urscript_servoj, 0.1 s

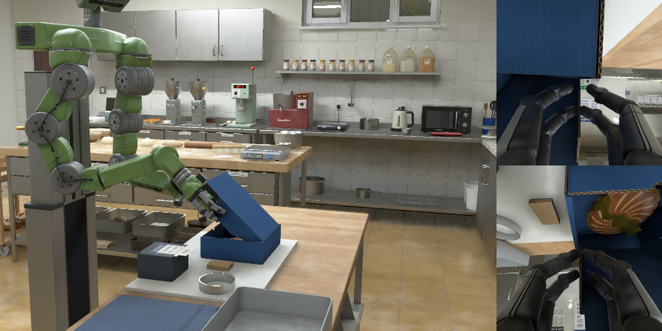R joints -20 -33 43 99 4 -74 -47, 527 -105 160, 75 0 -66, 2 100 2, 0, tips 19 -7 146, 18 10 146, -18 9 146, -18 -7 147. L joints -24 -21 5 104 -48 -33 -21, 531 103 117, 96 0 -29, -1 100 -1, 20, tips 18 18 147, 18 -18 146, -18 -6 143, -18 7 143. Torso joints 839. Base. Camera 1079 -1699 591, -27 95 -16, 96 28 1
servoj([-0.3454, -0.5724, 0.7435, 1.7211, 0.0675, -1.2857, -0.8136]) # right
rq_move(254) # right
set_thumb([0.019, -0.007, 0.146]) # right
set_index([0.018, 0.010, 0.146]) # right
set_middle([-0.018, 0.009, 0.146]) # right
set_ring([-0.018, -0.007, 0.147]) # right
servoj([-0.4228, -0.3694, 0.0857, 1.8228, -0.8350, -0.5709, -0.3582]) # left
rq_move(215) # left
set_thumb([0.018, 0.018, 0.147]) # left
set_index([0.018, -0.018, 0.146]) # left
set_middle([-0.018, -0.006, 0.143]) # left
set_ring([-0.018, 0.007, 0.143]) # left
set_torso([0.839])
set_base([0.000, 0.000, 0.0000])

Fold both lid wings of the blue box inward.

servoj([-0.3582, -0.6014, 0.7542, 1.7524, 0.0668, -1.3039, -0.8034]) # right
rq_move(250) # right
set_thumb([0.019, -0.008, 0.145]) # right
set_index([0.018, 0.011, 0.146]) # right
set_middle([-0.018, 0.011, 0.146]) # right
set_ring([-0.018, -0.008, 0.146]) # right
servoj([-0.4228, -0.3674, 0.0866, 1.8198, -0.8298, -0.5737, -0.3637]) # left
set_thumb([0.018, 0.018, 0.146]) # left
set_middle([-0.018, 0.007, 0.136]) # left
set_ring([-0.018, -0.008, 0.135]) # left
set_base([0.000, 0.000, -0.0002])
